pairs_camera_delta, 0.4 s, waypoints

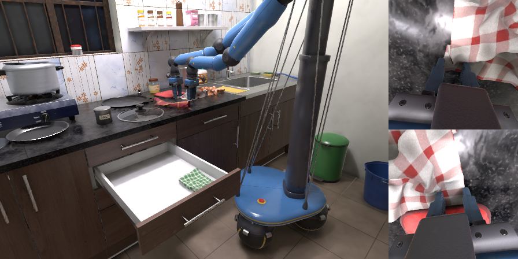R -115 -238 1587, 10 94 33, -65 32 -69, 34. L -19 -210 1504, -2 90 43, 63 -32 70, 32. Base. Camera 1182, -4 -93 -37

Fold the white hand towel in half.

R: position x=+1 y=+5 z=+2 | L: position x=+0 y=+0 z=+0 rotation rx=+0.1 ry=+0.0 rz=+0.0 | base forward=+0 left=+0 turn_left=+0.0
